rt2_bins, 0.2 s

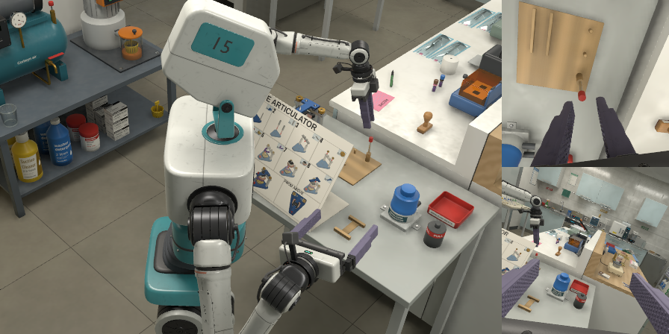R 341 -254 1247, 59 80 -7, 79 -56 23, 128. L 557 474 1007, 27 -6 -96, 41 91 6, 32. Base. Camera 67 -1227 2218, 5 77 -64, 100 -2 5

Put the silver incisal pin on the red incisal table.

0 128 128 128 128 128 128 0 139 120 115 119 130 150 191 128 128 128
